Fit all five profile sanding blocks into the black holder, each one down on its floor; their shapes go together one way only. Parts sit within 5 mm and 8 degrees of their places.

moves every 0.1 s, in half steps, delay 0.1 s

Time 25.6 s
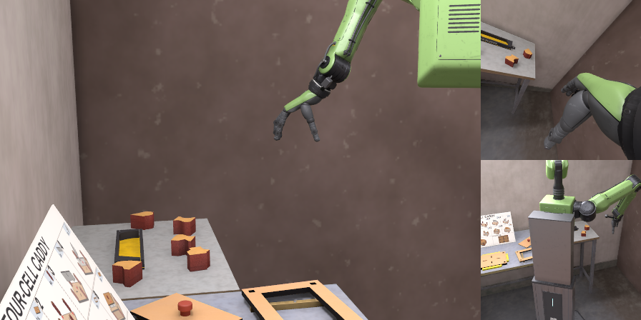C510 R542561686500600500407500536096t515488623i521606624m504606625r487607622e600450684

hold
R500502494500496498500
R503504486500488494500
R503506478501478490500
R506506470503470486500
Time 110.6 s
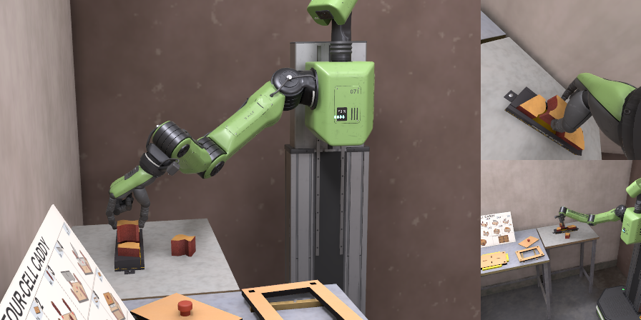C510 R437599592496598519402500482027t515519624i515576625m506545563r490544556e478571658

R500520500
R500512500
hold
R503502500
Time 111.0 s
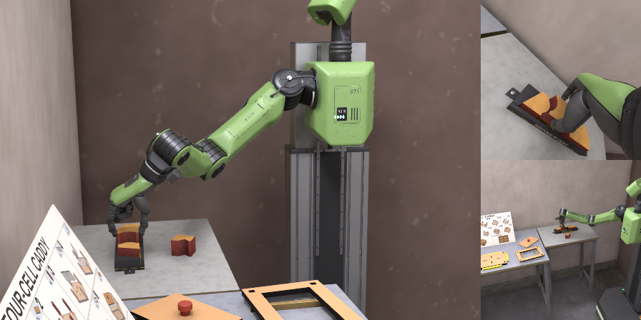C510 R437602592496598519402500482027t515519624i515576625m506545563r490544556e478573658

hold
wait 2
R500500500500498500500
R499502501
R499504501
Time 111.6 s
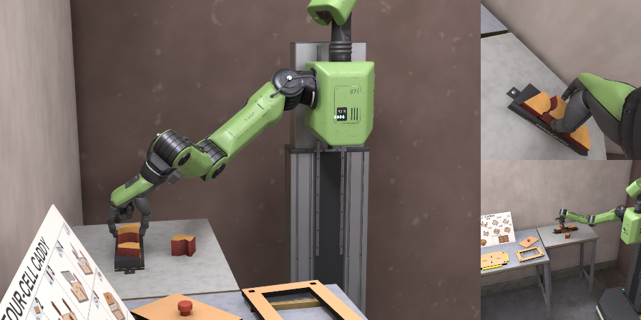C510 R437603592496598519402500482027t515519624i515576625m506545563r490544556e479573658

R500504500500500500500
R501504501
R501506501
R500510500
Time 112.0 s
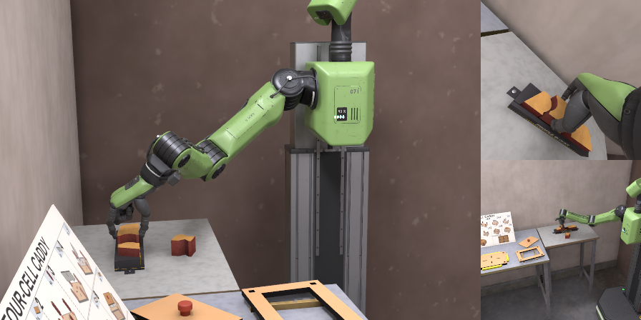C510 R437604592496598520402500482027t515519624i515576625m506545563r490544556e479573659

R500514500
R501516499
R501514496499500499500
R501510496
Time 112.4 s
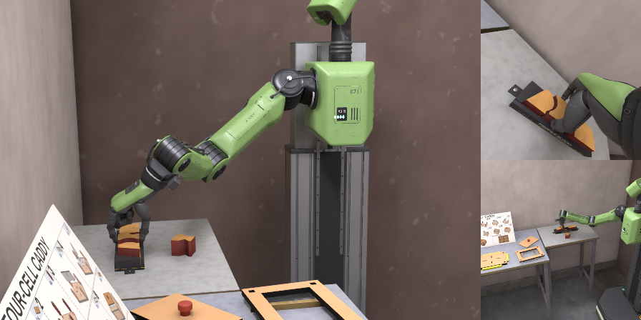C510 R437606592496598519402500481027t515519624i515576625m506545563r490544556e479574659

R500506497
R501504499
hold
R500502500
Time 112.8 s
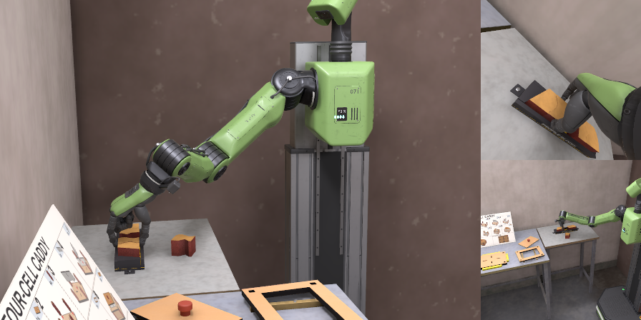C510 R437608592497598519402500481027t515519624i515576625m506545563r490544556e480574659

R500500500
hold
hold
Rt501513497i502487498
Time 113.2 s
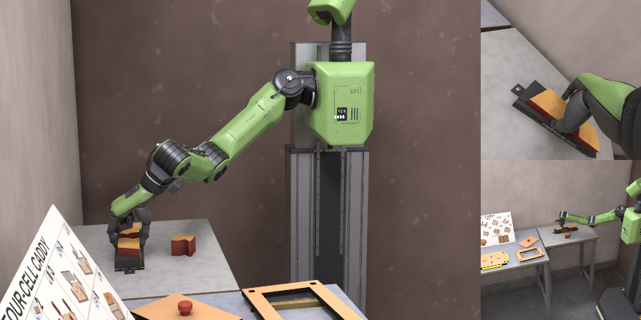C510 R437608592497598519402500481027t515519624i515576625m506545563r490544556e480575659

Rt500504500i500496500
Rt500499500i500501500
Rt500498500i500502500
Rt500497500i500503500
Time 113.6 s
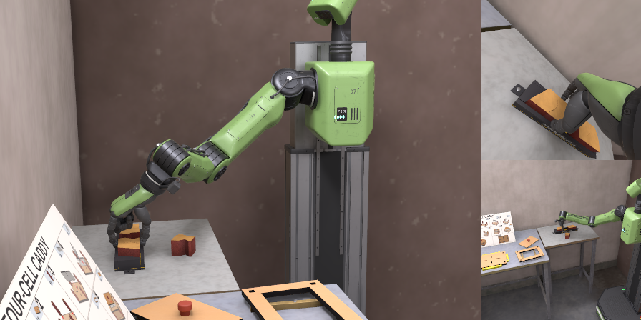C510 R437608592497598519402500481029t515517624i515577625m506545563r490544556e480575659

Rt500496500i500504500
Rt500495500i500504500m500499505r500498504
Ri500502500m500500506r500497506
Rm500500506r500497507
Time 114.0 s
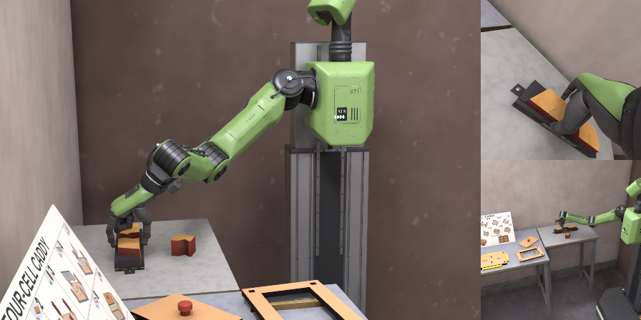C510 R437608592497598519402500481036t515512624i515582625m506544566r490542558e480575659

Rm500500506r500499506
R500498500t500496500i500504500m500499505r500500504
R500488500t500495500i500505500
R501476501499496504500r500500501
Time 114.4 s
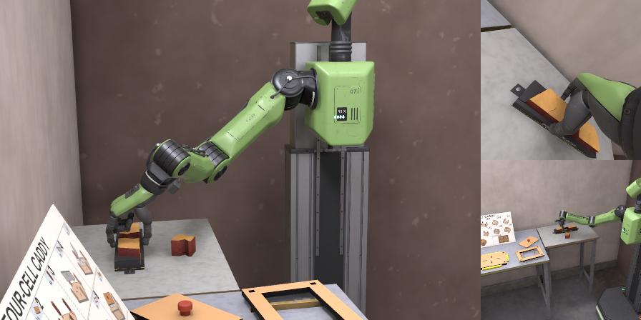C510 R437608592497598519402500481039t515509624i515584625m506543573r490540565e480575659

R509464502498482514500r500500501
R514460505497468524500i500501500
R517468507499458528500
R520482510500452530500
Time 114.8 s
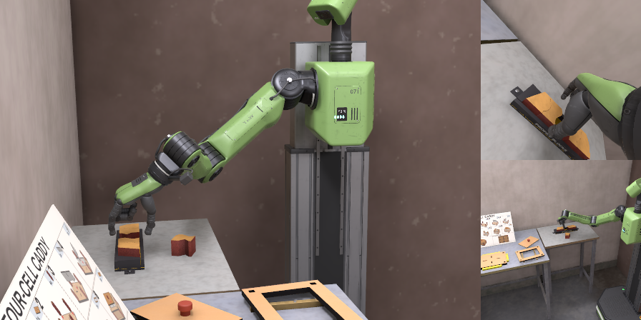C510 R438601592482597515407488466044t515506624i515587625m506543574r490540566e477575664

R523492510502448531500
R523496510505448531500
R523498510507448531500
R525500508509448529500
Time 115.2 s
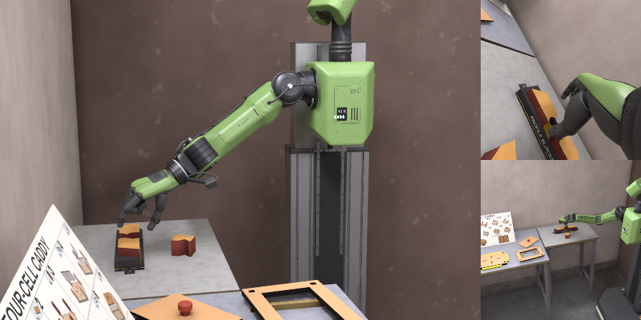C510 R442599594456590506431470434044t515506624i515587625m506543574r490540566e469576679

R524502506510448528500
R524504506511448526500
R526506501514448526500
R525508496516448525500
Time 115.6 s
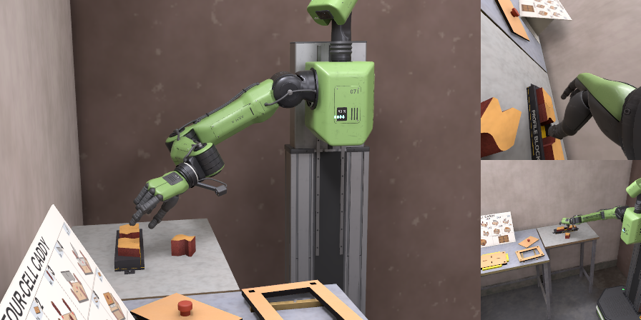C510 R446598595438578492468466412044t515506624i515587625m506543574r490540566e461568691

R525508490515446522500
R526510486515444519500
R527510481515444516500
R526510477515444513500
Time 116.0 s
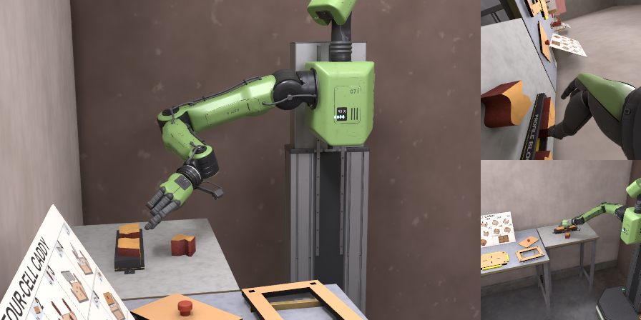C510 R452599592433569472516476404044t515506624i515587625m506543574r490540566e453549694

R525508474513446509500
R524508473513448506500
R523506477514450502500
R524504482514452499500
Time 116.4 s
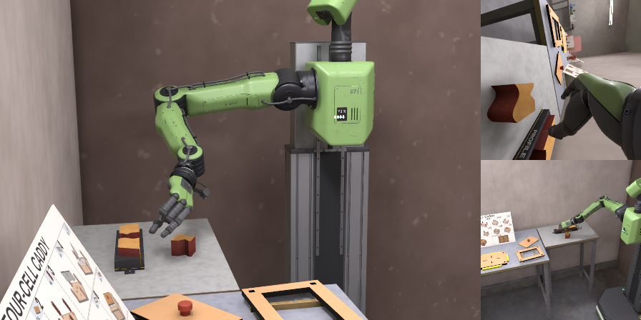C510 R456601586442569456549486414044t515506624i515587625m506543574r490540566e452538691

R523502486514454496500
R521502492515456495500
R518500498517458493500
R517498505516460491500
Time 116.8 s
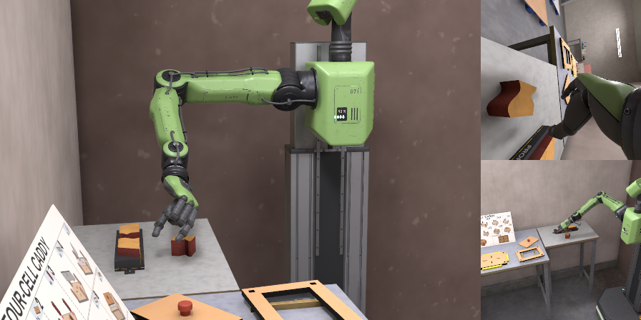C510 R462602583460575448574493433044t515506624i515587625m506543574r490540566e453526684

R516498512518460489500
R514496520519462490500
R511496526522462490500
R510496533525464490500
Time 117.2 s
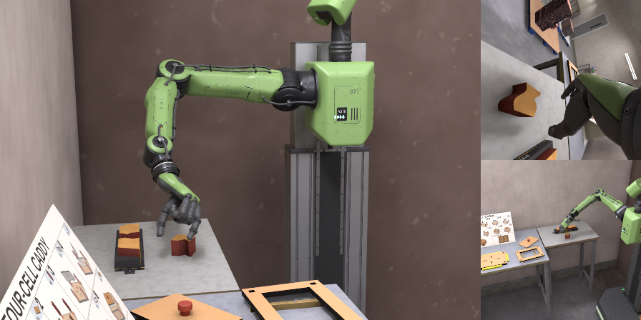C510 R466602587482585451591495459044t515506624i515587625m506543574r490540566e455518677

R507496541528466490500
R505494545529468488500
R504496544528472490500
R502498540524478492500
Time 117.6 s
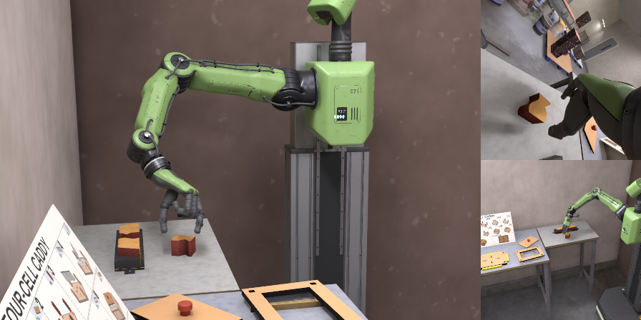C510 R467601595498593464597494478044t515506624i515587625m506543574r490540566e458515672

R502498528517486493500
R501498520511492497500
hold
hold
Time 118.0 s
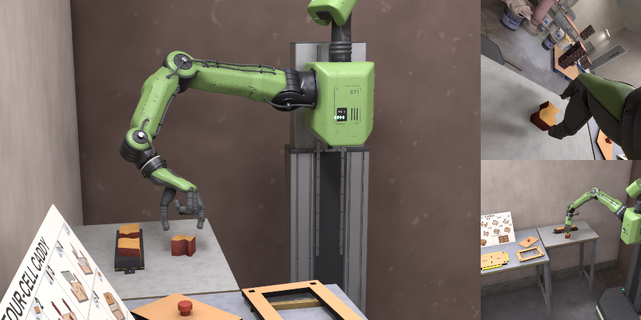C510 R468601601504597475599492487044t515506624i515587625m506543574r490540566e460514668

hold
R501510501496502502500
R503522503495502503500
R500528503495504506500
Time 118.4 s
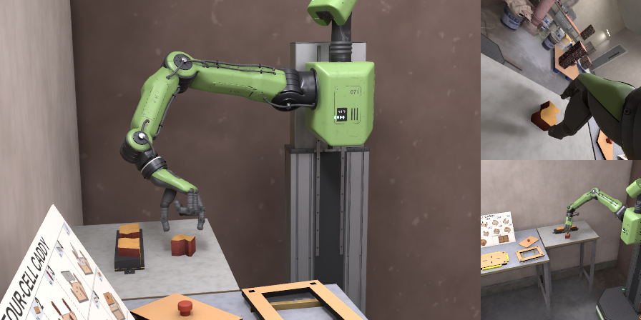C510 R468603601504596473599492486044t515506624i515587625m506543574r490540566e460514668

R501528501495504509500
R501526501496504507500
R501520501498504506500t500503500i500497500
R500514500499502504500t501506500i501495500r500500499
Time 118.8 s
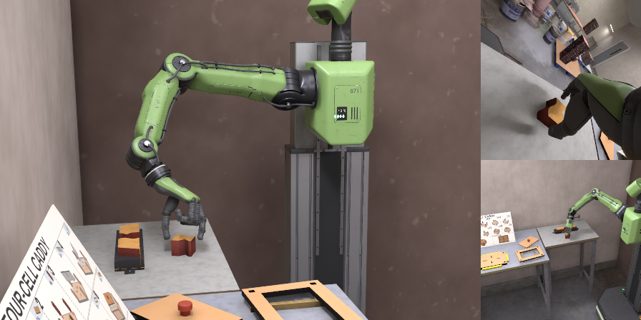C510 R468609602497595470599498483043t515506624i515587625m506543574r490540566e459516669

R501508499t500503500i500498500r500499500
R501504499499500501500t500506500i500495500r500500499
Rt500499500i500501500r500500501
hold
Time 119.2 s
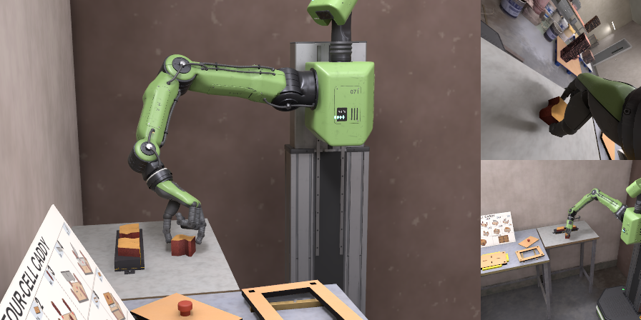C510 R468610601496595470599499483036t515512624i515582625m506543574r490540565e459516669

Rt500503500i500496500
Rt500512500i500488500
hold
Rt500503500i500497500r500500499
Rt501508499i501492499m500500498r500500497
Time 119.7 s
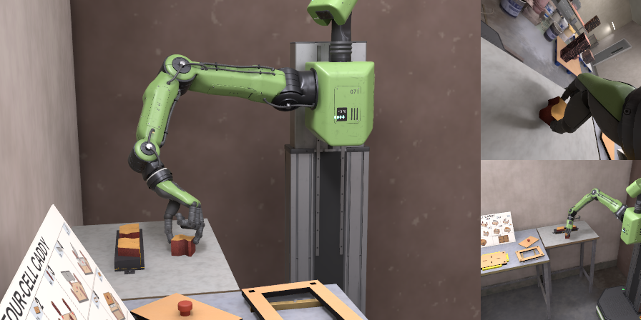C510 R468610601496595469599499483028t515517624i515577626m506543574r490540566e459516669

Rt501514497i502485497m500500497
Rt501516497i502484497m500500497r500500497
Rt501518497i502481496m500500497r500500497
Rm500500497r500500497
Rm500500497r500500497
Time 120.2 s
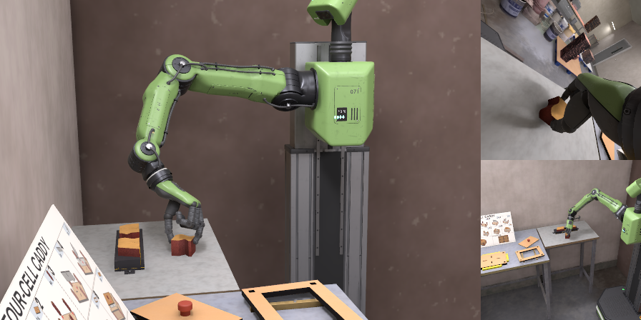C510 R468610601496595469599499483027t515518624i515576625m506543570r490540562e459516669

Ri502482496m500500497r500500497
hold
R500490500501498496500m500500497r500501497
R500478500504498493500
